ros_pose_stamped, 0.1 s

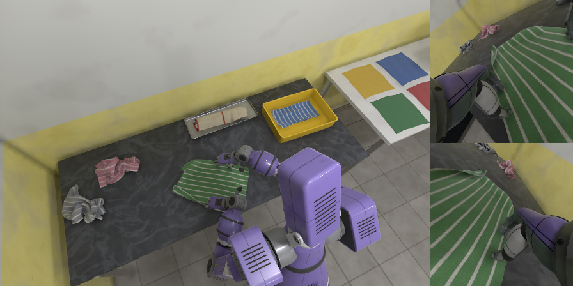R 538 48 20, 0 -1 -100, 58 82 -1, 47, tips 15 16 125, 21 77 126, 4 77 125, -12 78 122. L 344 177 23, 0 -1 -100, -60 -80 1, 46, tips 15 -16 125, 21 -78 125, 4 -77 125, -13 -78 122. Base. Camera 47 314 1308, 45 -19 -87, -39 -92 0
right_pose: {position: {x: 0.5377, y: 0.0484, z: 0.0199}, orientation: {x: 0.303, y: 0.953, z: -0.004, w: 0.000}}
right_gripper: {position: 0.0465}
right_thumb: {thumb_x: 0.0149, thumb_y: 0.0157, thumb_z: 0.1245}
right_index: {index_x: 0.0209, index_y: 0.0771, index_z: 0.1257}
right_middle: {middle_x: 0.0039, middle_y: 0.0773, middle_z: 0.1255}
right_ring: {ring_x: -0.0121, ring_y: 0.0779, ring_z: 0.1216}
left_pose: {position: {x: 0.3440, y: 0.1770, z: 0.0229}, orientation: {x: 0.949, y: -0.316, z: 0.000, w: 0.007}}
left_gripper: {position: 0.0464}
left_thumb: {thumb_x: 0.0153, thumb_y: -0.0162, thumb_z: 0.1247}
left_index: {index_x: 0.0213, index_y: -0.0777, index_z: 0.1253}
left_middle: {middle_x: 0.0040, middle_y: -0.0774, middle_z: 0.1251}
left_ring: {ring_x: -0.0126, ring_y: -0.0778, ring_z: 0.1216}
base: {forward: 0.0000, left: 0.0000, turn_left: 0.000}

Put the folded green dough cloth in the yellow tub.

right_pose: {position: {x: 0.5377, y: 0.0484, z: 0.0164}, orientation: {x: 0.303, y: 0.953, z: -0.004, w: 0.000}}
right_gripper: {position: 0.0467}
right_thumb: {thumb_x: 0.0150, thumb_y: 0.0149, thumb_z: 0.1246}
right_index: {index_x: 0.0210, index_y: 0.0774, index_z: 0.1259}
left_pose: {position: {x: 0.3440, y: 0.1770, z: 0.0194}, orientation: {x: 0.949, y: -0.316, z: 0.000, w: 0.007}}
left_gripper: {position: 0.0465}
left_thumb: {thumb_x: 0.0152, thumb_y: -0.0155, thumb_z: 0.1239}
left_index: {index_x: 0.0206, index_y: -0.0777, index_z: 0.1252}
left_ring: {ring_x: -0.0126, ring_y: -0.0779, ring_z: 0.1217}
base: {forward: -0.0001, left: 0.0000, turn_left: 0.000}
